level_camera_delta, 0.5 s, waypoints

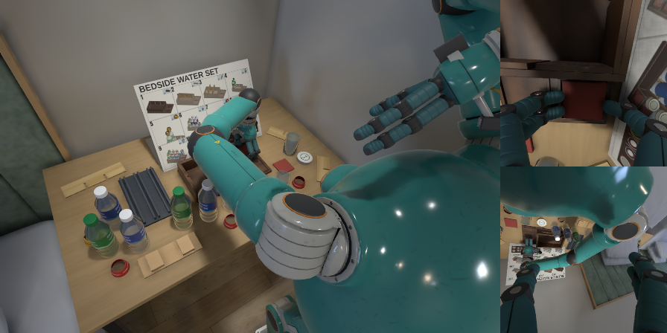R 208 251 325, -62 78 9, -46 -28 -84, 126, tips 0 -75 146, 12 74 147, -12 74 147. L 43 755 747, 0 100 0, -55 0 84, 50, tips 0 34 133, 12 -33 133, -12 -33 133. Base. Camera 775, 6 75 66, 100 -9 0

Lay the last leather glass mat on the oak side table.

R500500500t500500500i500500500m500500500 L518475505500500500485t500497499i500502500m500502500 B500500500
